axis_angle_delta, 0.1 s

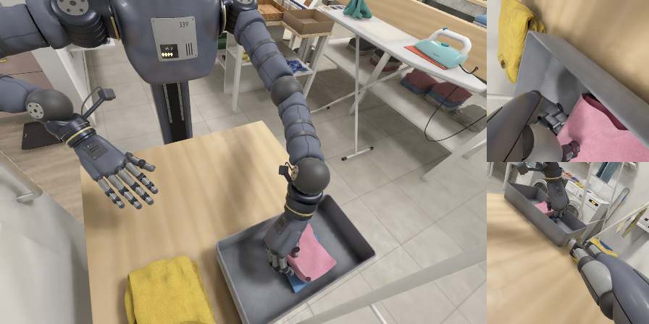R 440 -217 900, 13 24 -96, 91 37 21, 30, tips 56 104 75, 27 143 97, 5 154 102, -18 145 98, -40 123 85. L 751 67 848, 51 28 -81, 0 94 33, 11, tips 15 -35 123, 21 -60 125, 5 -62 125, -13 -64 122, -29 -64 110. Base. Camera 815 -160 1389, -52 36 -77, 44 89 12

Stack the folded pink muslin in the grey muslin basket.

right position: 0.0 0.0 0.0; gripper: 3.0; thumb: 0.0 0.0 0.0; index: 0.0 0.0 0.0; ring: 0.0 0.0 0.0
left position: 0.0 -0.4 0.0; rotation: -0.99 -0.12 0.00 1.4; gripper: 3.4; thumb: 0.0 1.2 0.1; index: 0.0 -1.0 0.0; middle: -0.1 -0.8 0.0; ring: 0.0 -0.5 0.0; little: 0.1 -0.8 -0.1
base: 0.0 0.0 0.0
